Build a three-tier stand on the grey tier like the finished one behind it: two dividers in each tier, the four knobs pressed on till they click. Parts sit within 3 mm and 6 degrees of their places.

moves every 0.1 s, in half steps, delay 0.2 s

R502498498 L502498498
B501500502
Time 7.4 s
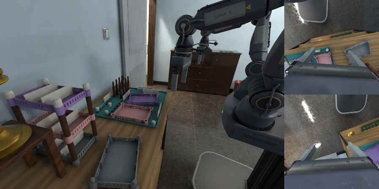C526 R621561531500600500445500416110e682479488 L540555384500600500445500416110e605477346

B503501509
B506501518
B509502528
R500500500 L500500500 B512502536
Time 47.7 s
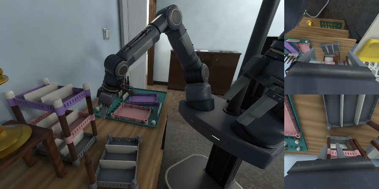C526 R458587382471595507474499403028e529489415 L558545322461591512472500404110e658480327

R512518632498568492500
R510520634496570494500
R512522634496570494500
R512522628496566496500
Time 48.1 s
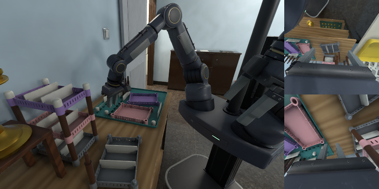C526 R460591408481597516433500426028e529487422 L558545322461591512472500404110e657480327

R510522630496566496500
R510522626496564496500
R510524628494562498500e478514545
R510524626494558500500e478516549
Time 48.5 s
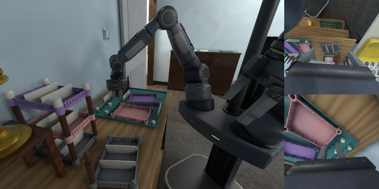C526 R462596437494598519405501468028e525489429 L558545322461591512472500404110e657480327

R510524630496554500500
R510526624496548500500
R510528626496542500500
R508528624496534500500
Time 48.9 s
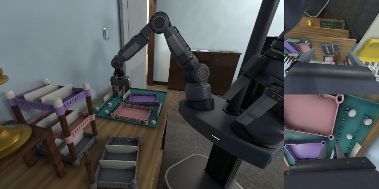C526 R464602464502599516400500509028e520493440 L558545322461591512472500404110e657480327

R507528614498526502500
R507528596500514502500
R505526568500504500500
R504520534
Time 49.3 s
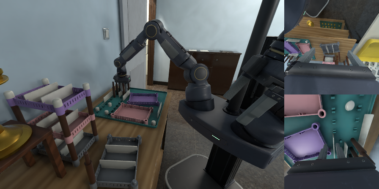C526 R465609489504599513404501529028e514501450 L558545322461591512472500404110e657480327

R503514514
hold
hold
hold
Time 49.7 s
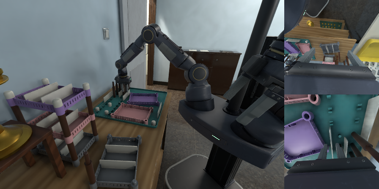C526 R465613494505599513404501529028e512504453 L558545322461591512472500404110e657480327

R502498500
hold
R504498498
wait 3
R504520500500500502500
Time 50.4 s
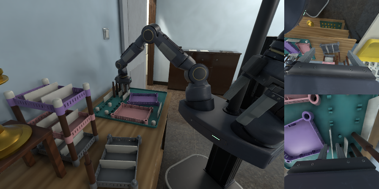C526 R465613494505599513404501529028e513504453 L558545322461591512472500404110e657480327

R504538500
R504540500
R502530500500500500472
R502516500
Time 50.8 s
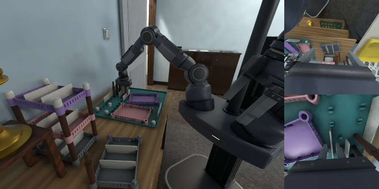C526 R465619494504599513404500529028e510507454 L558545322461591512472500404110e657480327

hold
hold
hold
hold
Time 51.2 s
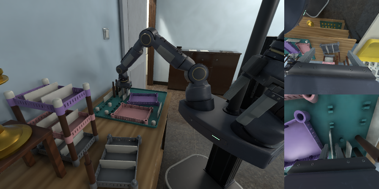C526 R465621494504599513404500529008e509509454 L558545322461591512472500404110e657480327

hold
hold
R502474498
R504450492
R508436464
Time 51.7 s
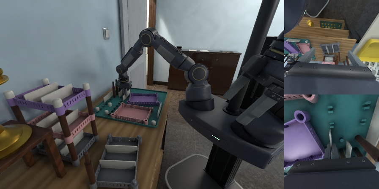C526 R465619494504599513404500529003e510508454 L558545322461591512472500404110e657480327

R511436431
R515450397
R518468373
R518484365
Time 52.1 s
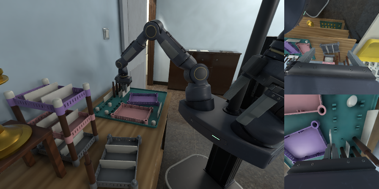C526 R467607480504599513404500529003e517497446 L558545322461591512472500404110e657480327

R518494367
R520502367
R518510373500500500500e509492445
R515518393
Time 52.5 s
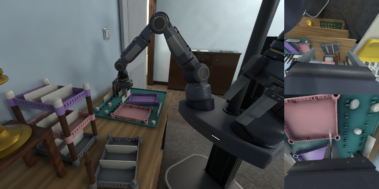C526 R471605450504599513404500529003e522491432 L558545322461591512472500404110e657480327

R512524423
R506522460
R503516486
R502508498
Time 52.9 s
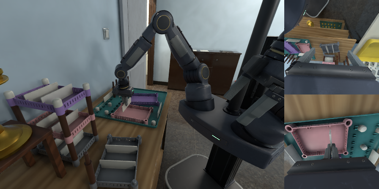C526 R473611432504599514404500529003e522492423 L558545322461591512472500404110e657480327

hold
hold
hold
R502502502
R502506502
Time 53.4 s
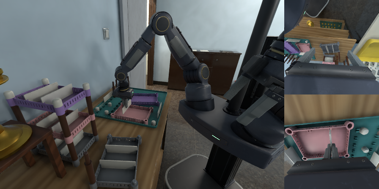C526 R473611432504599513404500529003e521493423 L558545322461591512472500404110e657480327

R504508500
R504510500
R502510502
R500510502
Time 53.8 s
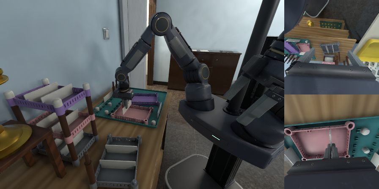C526 R474613432504599513404500529003e520494422 L558545322461591512472500404110e657480327

R500510500
R502508500
R502508502
R502510502
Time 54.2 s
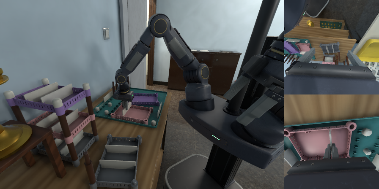C526 R474616432504599513404500529003e519495422 L558545322461591512472500404110e657480327

R502510500
R502510500
R502510500
R502510500
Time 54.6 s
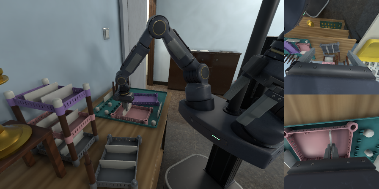C526 R474618432504599513404500529003e517497421 L558545322461591512472500404110e657480327

R500510500
R500508500
R502504502
R502498500
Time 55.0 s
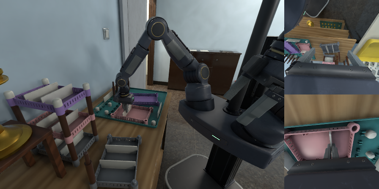C526 R474620432504599513404500529003e516498421 L558545322461591512472500404110e657480327

hold
hold
R502498502
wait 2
R502500500500500500514
hold
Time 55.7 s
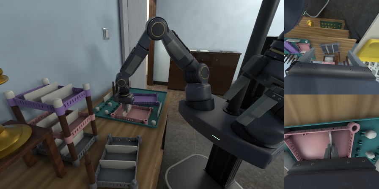C526 R474620432504599513404500529003e516498421 L558545322461591512472500404110e657480327

hold
hold
R502498502
hold
R502488502
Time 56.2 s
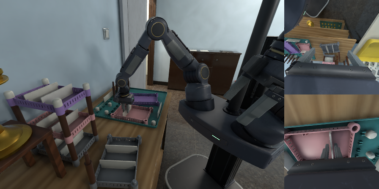C526 R474620432504599513404500529017e516498421 L558545322461591512472500404110e657480327

R502470500
R508454500500500500509
R524446499502500500500
R552452502508500498500
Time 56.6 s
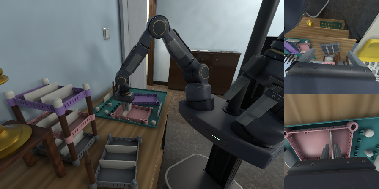C526 R474615432504599513404500529017e519494422 L558545322461591512472500404110e657480327

R590466502516498495500
R618478500522498495500
R628488500524500493500
R632494502526500491500
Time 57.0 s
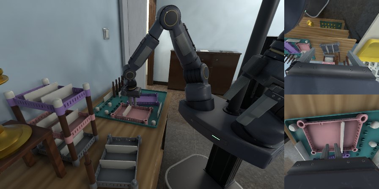C526 R492607432506597523404499528018e532485417 L558545322461591512472500404110e657480327

R630502504526500493500
R610510503520500495500e542498448
R586518502512500495500
R554522501506500496500
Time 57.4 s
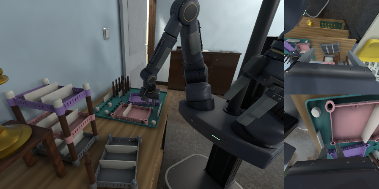C526 R519608432510591540404499528026e544483405 L558545321461591512472500404110e657480327

R526520499
R508514500
hold
hold
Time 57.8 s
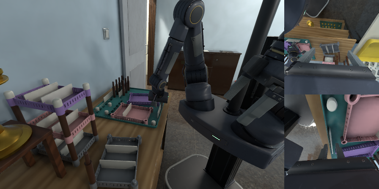C526 R527612432512590543404500528026e544485400 L558545322461591512472500404110e657480327

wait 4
R500500502
hold
hold
R502520502
R502540502
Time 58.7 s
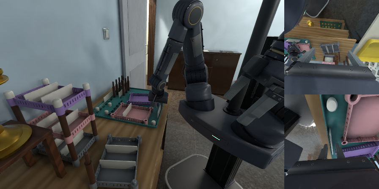C526 R526612432512590542404500528026e544485400 L558545322461591512472500404110e657480327

R502542502
R502530500500498502474
R502516500
R502504500498500500500
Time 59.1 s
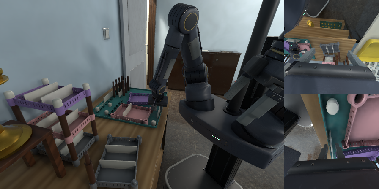C526 R526619433512590543404500527026e537493393 L558545322461591512472500404110e657480327

hold
hold
hold
hold
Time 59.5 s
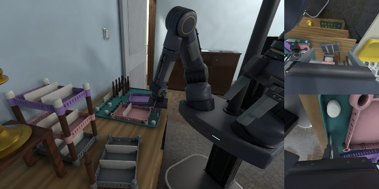C526 R527621432512590542404500527003e536493394 L558545322461591512472500404110e657480327

hold
R502480502
R498458502
R482440497
R459432490502502500500
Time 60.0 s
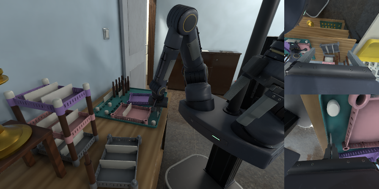C526 R526616432511590542404500527003e540489397 L558545322461591512472500404110e657480327

R425448482e508480534
R397468475500502500500
R385488471500502500500
R395506473500502500500
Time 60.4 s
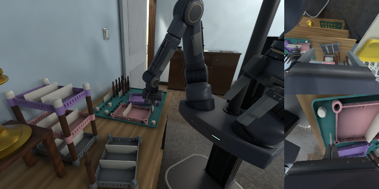C526 R511605428512590542404500528003e542484404 L558545322461591512472500404110e657480327

R417520478
R445526487
R472522493
R492514498
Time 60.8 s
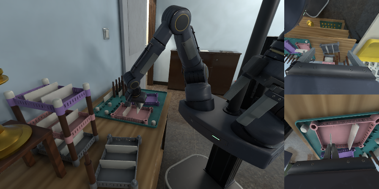C526 R492608423513590542404500529003e531493400 L558545322461591512472500404110e657480327

R500506500
hold
hold
R502502500
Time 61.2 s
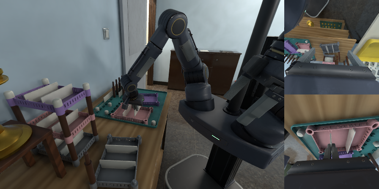C526 R491610423513590542404500529003e530494399 L558545322461591512472500404110e658480327

R502506500
R500510500500502502500
R500510500
R502510500500500500500
R502510502
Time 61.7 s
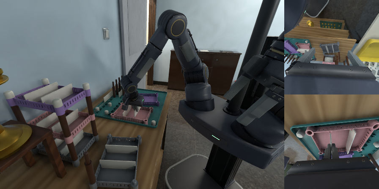C526 R491612422512590542405499530003e529496398 L558545322461591512472500404110e657480327

R500510502
R500512502
R502498502
R502494502
